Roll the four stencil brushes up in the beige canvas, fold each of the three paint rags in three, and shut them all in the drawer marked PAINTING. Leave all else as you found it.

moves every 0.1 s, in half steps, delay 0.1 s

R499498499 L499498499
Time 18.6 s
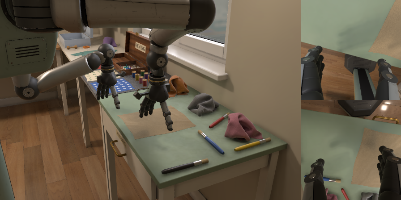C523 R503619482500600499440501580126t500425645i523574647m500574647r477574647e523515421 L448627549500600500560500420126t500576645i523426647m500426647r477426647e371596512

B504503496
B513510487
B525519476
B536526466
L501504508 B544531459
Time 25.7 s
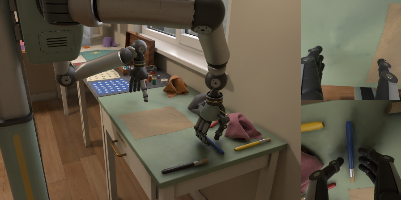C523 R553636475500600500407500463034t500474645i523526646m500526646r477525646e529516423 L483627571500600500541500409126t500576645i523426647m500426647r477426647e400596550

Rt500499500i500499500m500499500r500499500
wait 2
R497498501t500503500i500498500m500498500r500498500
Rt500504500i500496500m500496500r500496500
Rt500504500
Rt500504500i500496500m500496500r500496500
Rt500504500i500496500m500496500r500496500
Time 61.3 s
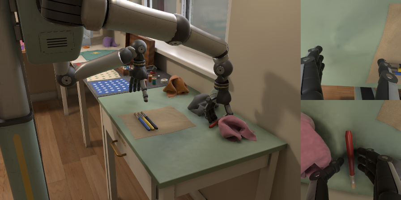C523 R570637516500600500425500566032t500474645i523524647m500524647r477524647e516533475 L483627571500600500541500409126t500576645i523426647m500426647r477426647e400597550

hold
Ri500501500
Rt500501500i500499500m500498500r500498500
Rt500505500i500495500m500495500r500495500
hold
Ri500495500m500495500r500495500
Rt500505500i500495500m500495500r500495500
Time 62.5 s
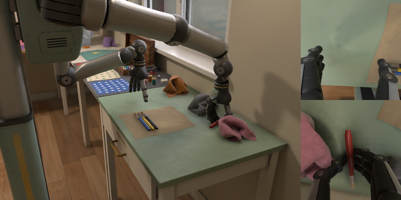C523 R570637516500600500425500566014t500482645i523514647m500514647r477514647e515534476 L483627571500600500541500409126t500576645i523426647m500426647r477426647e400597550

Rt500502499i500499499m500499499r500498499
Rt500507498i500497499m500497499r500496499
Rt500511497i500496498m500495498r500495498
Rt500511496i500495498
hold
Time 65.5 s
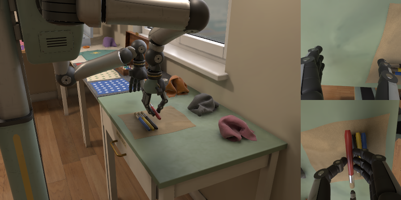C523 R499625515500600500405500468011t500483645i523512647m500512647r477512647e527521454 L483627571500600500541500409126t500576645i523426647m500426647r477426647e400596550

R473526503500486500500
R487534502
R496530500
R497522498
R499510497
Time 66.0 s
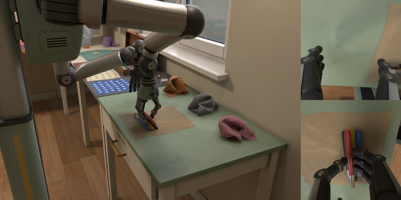C523 R494632515500600500408500460011t500483645i523512647m500512647r477512647e525526459 L483627571500600500541500409126t500576645i523426647m500426647r477426647e400597550

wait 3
Rt500505498i500497499m500497499r500497499
Rt500499500i500499500m500499500r500499500
R498500499i500501500m500501500r500501500
hold
Rt500500499i500502500m500502500r500502500
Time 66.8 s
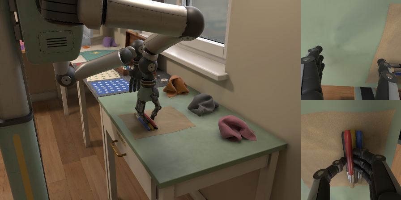C523 R494633515500600500408500460014t500481645i523513647m500513647r477512647e525527459 L483627571500600500541500409126t500576645i523426647m500426647r477426647e400597550

Rt500499500i500502500m500502500
Rt500496500i500504500m500504500r500504500
hold
Rt500498500i500504500m500504500r500505500
hold
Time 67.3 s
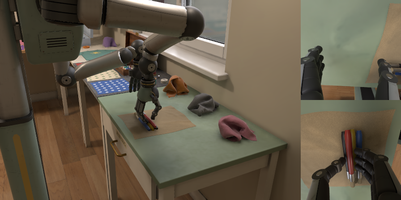C523 R494633515500600500408500460021t500479645i523517647m500517647r477516647e525527459 L483627571500600500541500409126t500576645i523426647m500426647r477426647e400597550

Rt500501500
hold
hold
R498488499t500499500i500501500m500501500
R498480499t500499500r500501500
R490474497t500498500i500502500m500502500r500502500
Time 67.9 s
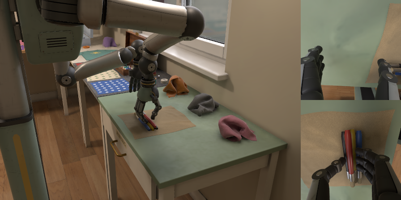C523 R494632515500600500408500460022t500479645i523519647m500519647r477519647e525526459 L483627571500600500541500409126t500576645i523426647m500426647r477426647e400597550

R476472493r500502500
R452478491499500502500r500501500
R432490487498500503500r500500499
R430504486498500503500
R441512490500500504500
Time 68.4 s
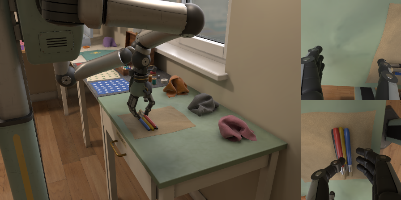C523 R485627513499600499408498460026t500477645i523521647m500521647r477521647e524525461 L483627571500600500541500409126t500576645i523426647m500426647r477426647e400597550

R463524493e490518513
R481530494
R492530498
R499524497
hold
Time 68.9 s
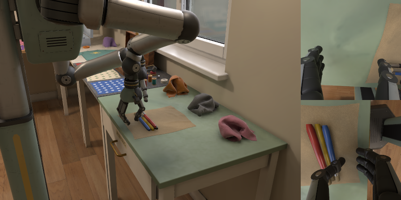C523 R476634512497600499408496460026t500477645i523521647m500521647r477520646e522531464 L483627571500600500541500409126t500576645i523426647m500426647r477426647e400596550

R498502499
hold
hold
R499500497t500501500i500499500
R501502498t500502500i500498500m500498500r500499500
R501506498t500503499i500498499m500497499
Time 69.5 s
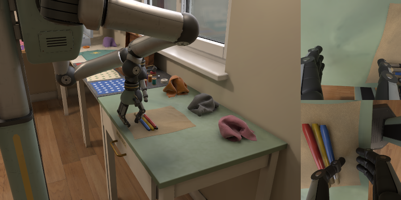C523 R476635512497600499408496460026t500477645i523521647m500521647r477520646e522532464 L483627571500600500541500409126t500576645i523426647m500426647r477426647e400596550

R500508500t500502500i500498500m500498500
R500508500t500503499m500498499
R500504500t500505498i500497499m500497499r500498499
Rt500500501i500499500m500500499r500499500
Rt500499501m500501500
Rt500498501
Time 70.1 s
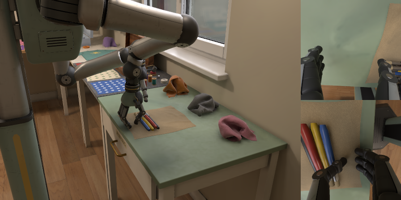C523 R476637512497600499408496460019t500481644i523518646m500518646r477519646e521533464 L483627571500600500541500409126t500576645i523426647m500426647r477426647e400596550

R501500498i500501500
Rt500501500i500498500m500500501r500499500
Ri500499500r500499500
R502500501t500504499i500497500m500498500r500498500
R503500502t500502500m500497500r500498500
R504500500t500503501i500496500m500494500r500496500
R504498500i500496500r500496500
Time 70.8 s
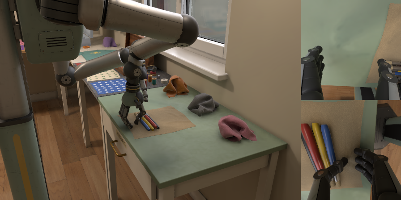C523 R477637513497600499408496460015t500484644i523516647m500517647r477517646e521533464 L483627571500600500541500409126t500576645i523426647m500426647r477426647e400596550

Rt500503501i500495500m500494500r500496500
R502500501t500503500r500496500
R503500502t500503499i500498499m500497499r500499500
R503500502t500509496i500495498m500495498r500496498
R503500499t500514493i500493497m500492496r500493497
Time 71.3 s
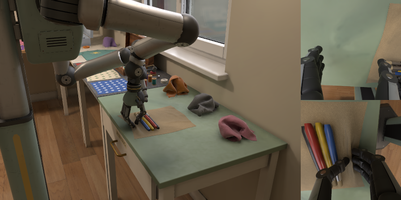C523 R478637513497600499408496460004t500488644i523510646m500510647r477512646e522532463 L483627571500600500541500409126t500576645i523426647m500426647r477426647e400596550

R501498498t500514494i500493498
hold
Rt500509496m500492497r500497499
Ri500498499m500490497r500498500
hold
Rt500507497
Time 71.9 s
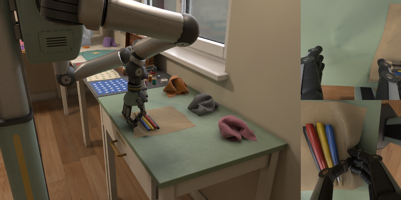C523 R479637513497600499408496460000t500497641i523503643m500511647r477505644e522532463 L483627571500600500541500409126t500576645i523426647m500426647r477426647e400596550

Ri500499500m500489496r500499500
Rt500507497r500498500
R500494500i500499500
R502490501i500498500m500490496
R505484503t500506498m500489496r500499500
R508478502
R511478504r500499500
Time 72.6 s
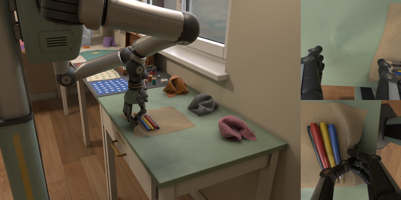C523 R480635514496600499408496460000t500500641i523501643m500511647r477503644e522531463 L483627571500600500541500409126t500576645i523426647m500426647r477426647e400596550

R513482505499500497500t500506497i500499500m500487495r500498499
R517486507500500496500t500506497
R518488508502500497500i500499500
R513492505i500499500r500499500
R504496500501500498500
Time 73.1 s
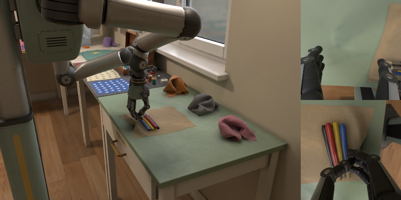C523 R484631516499600499408499460000t500500641i523500643m500511648r477501643e523527463 L483627571500600500541500409126t500576645i523426647m500426647r477426647e400596550

Rt500506497i500499500
hold
Rt500501500i500502501m500490497r500503501 Li500498499r500498499
Rt500494503i500506503m500494499r500506503 Li500491496r500491496
Rm500494498 Li500483491r500483491
Li500481489r500481489
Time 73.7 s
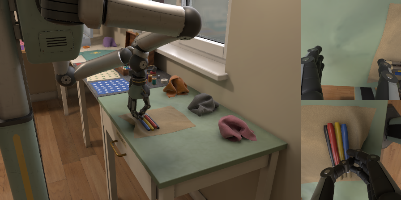C523 R485631516499600500408499460000t500499642i523501644m500511648r477503644e523527463 L483627571500600500541500409126t500576645i523424646m500426647r477424646e400596550

Li500480487r500480487
Rt500498500 Li500486490r500486490
Li500491493r500491493
hold
hold
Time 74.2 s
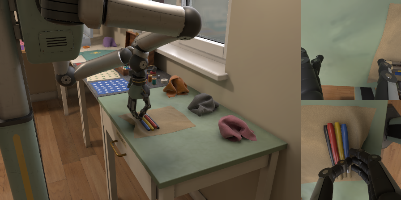C523 R485631516499600500408499460000t500494643i523505646m500509648r477506646e523527463 L483627571500600500541500409126t500576645i523399631m500426647r477399631e400596550

R500498496t500498501i500502500m500498499r500502500 L497498494500506500500t500496500m500504500
R499498493t500491502i500508501m500505500r500508501 L494498487500512500500t500493500m500507500
R500498488t500483502i500515501m500513500r500514501 L490498481498518499500t500490500i500499499m500510500r500499499
R499498486t500482501i500515500m500515499r500515500 L490496478499524497500t500489500m500510500
R500496484i500512500 L488496477499526497500t500490500m500511500
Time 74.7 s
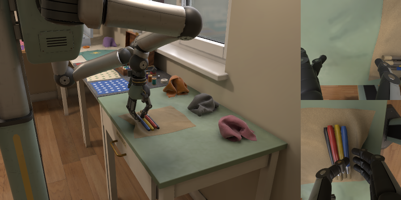C523 R485631514499600500408499460013t500485645i523514647m500515647r477515647e524527462 L482627568501600499532499405115t500568645i523399630m500435647r477399630e398596548

R502496485r500506500 L487498474498526499500t500492500m500511500
R502498485t500497500m500502500 L489498475498526499500t500494500m500511500
R502498485 L489498475497528498500t500495500m500511500
R500498484 L489498475497528498500t500494499m500511500
R500498484 L489498475499526497500t500493499m500511500
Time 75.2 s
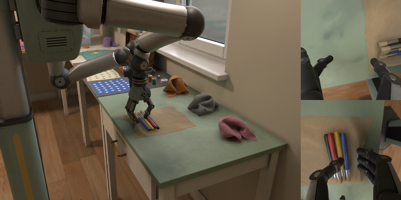C523 R485630510499600500408499460031t500475645i523523647m500523647r477523647e525527458 L479626562502600497506497400089t500557646i523399631m500451647r477399631e395597543

R501498487499500502500 L489498475499524497500t500492499m500512500
R501498487 L488498477498526499500t500491500m500512500
R502498485 L488496477498526499500t500491500m500512500
R500498484 L488498477498526499500t500491500m500512500
R499498486 L488500477498526499500t500491500m500505500
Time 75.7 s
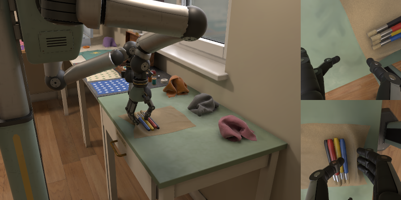C523 R486630507498600499408498460031t500475645i523523647m500523647r477523647e526526455 L476626555503600495482496402061t500547645i523399631m500468647r477399631e391597539

R499498486 L490500478498526499500t500491500m500506500
R499500486 L490500478498526496500t500490500m500504500
R499500486 L490502478498526496500t500489500
R499500486 L491502479499526497500t500488500
R499500486 L491502479499526497500t500497499m500506498
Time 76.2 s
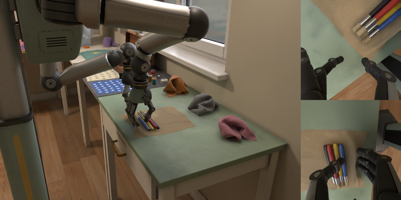C523 R486630503498600499408498460031t500475645i523523647m500523647r477523647e527526452 L474627549503600493458495409041t500534645i523399631m500475647r477399631e388596534

R498500487 L490504481499526497500t500491498i500501501m500516495r500501501
R498502487 L492504482499526497500t500498500i500498498m500499500r500498498
R498502487 L492504482498526496500t500498500i500498498m500499501r500498498
R498502487499500502500 L492504482498526495500t500498501m500491503
R498502487 L492504482500526496500
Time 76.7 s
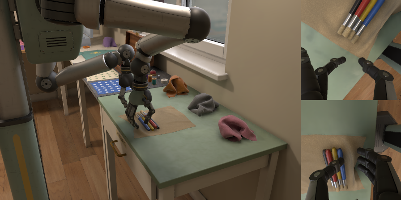C523 R486631499498600499408498460031t500475645i523523647m500523647r477523647e527527449 L472628544505599491437496423030t500527645i523399631m500480646r477399631e385596530

R498502487 L490504481499526497500i500497497m500497500r500497497
R498500487 L492504482499526497500m500499500
R499500486 L493506480498526496500
R501502487 L493506480498526496500
R498502487 L492504482500526496500
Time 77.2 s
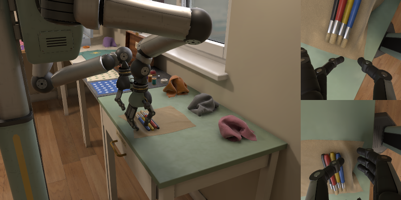C523 R486631496497600499408497460031t500475645i523523647m500523647r477523647e528527445 L470630539505599489420498441031t500525645i523399631m500476647r477399631e382595526

R498502487 L492504482500526496500
R498504487 L491506483499524497500
R498510492 L493512489498516499500
R498514496 L497518494498508499500
R498510499
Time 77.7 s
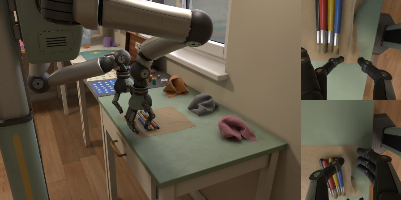C523 R486633493497600499408497460031t500475645i523523647m500523647r477523647e528528443 L469632535505599487409499458031t500525645i523399631m500476647r477399631e380594523

L498504499
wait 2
L497498501
hold
R500500500t500499500i500501500m500501500r500501500 L497500501t500501500m500499500
R501502498 L497502501
